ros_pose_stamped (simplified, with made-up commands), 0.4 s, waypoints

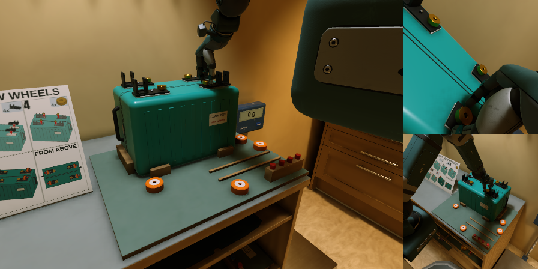R 592 -144 267, -1 -6 -100, 98 -20 0, 20, tips 15 23 124, 16 71 126, 6 44 74. Base. Camera 57 334 399, 69 -60 -41, -65 -76 1
pose: {position: {x: 0.5916, y: -0.1443, z: 0.2669}, orientation: {x: 0.774, y: 0.632, z: -0.025, w: 0.020}}
gripper: {position: 0.0196}
thumb: {thumb_x: 0.0152, thumb_y: 0.0225, thumb_z: 0.1243}
index: {index_x: 0.0156, index_y: 0.0706, index_z: 0.1256}
middle: {middle_x: 0.0058, middle_y: 0.0437, middle_z: 0.0735}
base: {forward: 0.0000, left: 0.0000, turn_left: 0.000}

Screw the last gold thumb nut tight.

pose: {position: {x: 0.5911, y: -0.1421, z: 0.2667}, orientation: {x: 0.626, y: 0.759, z: -0.115, w: 0.139}}
gripper: {position: 0.0190}
thumb: {thumb_x: 0.0154, thumb_y: 0.0226, thumb_z: 0.1243}
index: {index_x: 0.0155, index_y: 0.0701, index_z: 0.1251}
middle: {middle_x: 0.0057, middle_y: 0.0439, middle_z: 0.0738}
